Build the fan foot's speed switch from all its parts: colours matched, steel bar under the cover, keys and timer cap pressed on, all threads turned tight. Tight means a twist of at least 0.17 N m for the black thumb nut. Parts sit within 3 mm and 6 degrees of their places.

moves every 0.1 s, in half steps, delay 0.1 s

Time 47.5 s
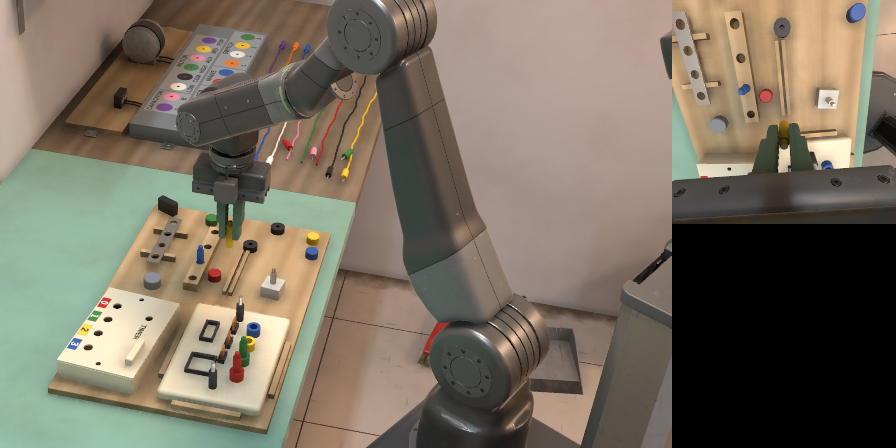C534 R481748596500600500598500482011e528629544

R526490391
R526494391
R526498391
R525510401
R521530419
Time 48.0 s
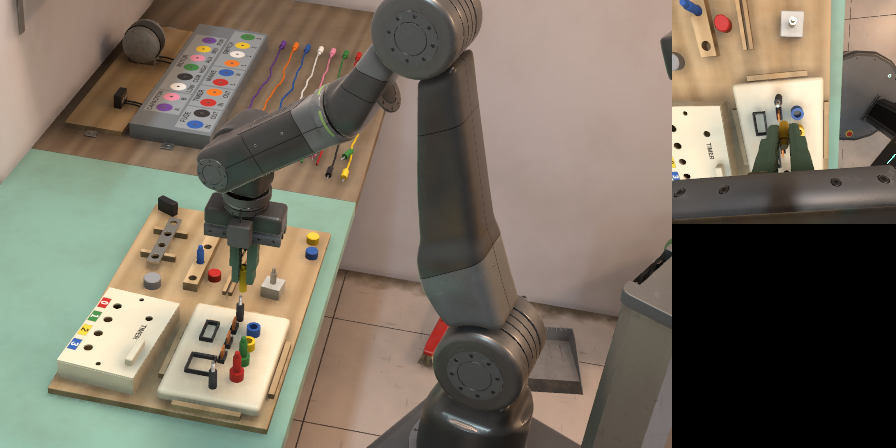C534 R488747570500600501598500482011e537622530

R514546447
R505550476
R501538497
R501518502
hold
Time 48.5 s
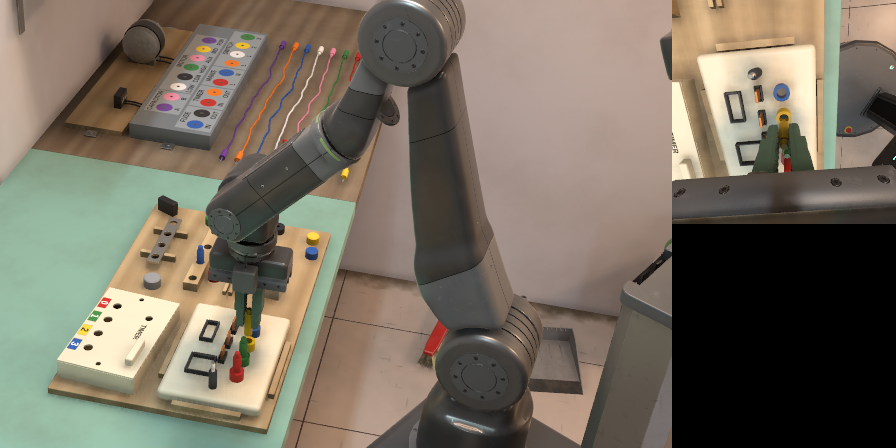C534 R490758561501600500598499482011e533623528

hold
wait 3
R501500502
hold
hold
hold
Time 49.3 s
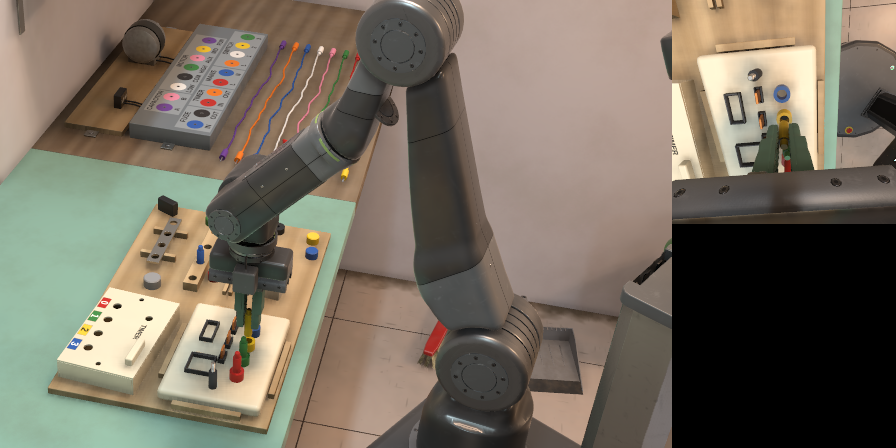C534 R490758561500600500598500482011e532624528

R503506501
R503514501
R502518499
R502518499501500502500
R502520499
R502522499
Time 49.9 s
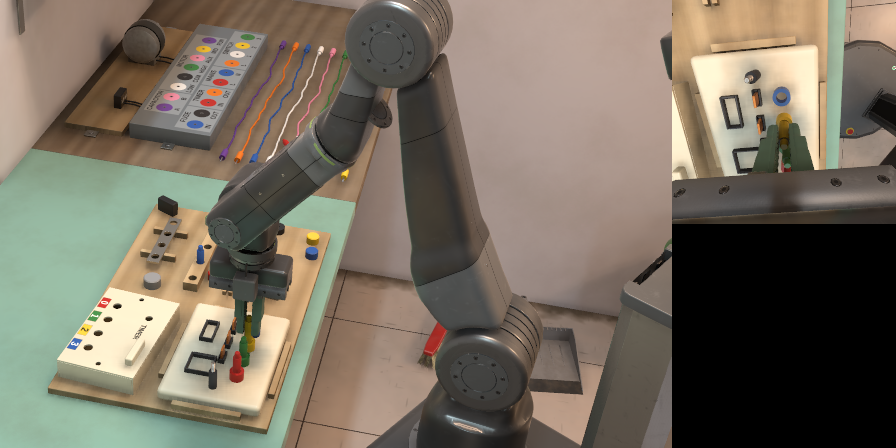C534 R490762561500600500598500482011e529625530

R502514499
hold
hold
R502500499500500500514
hold
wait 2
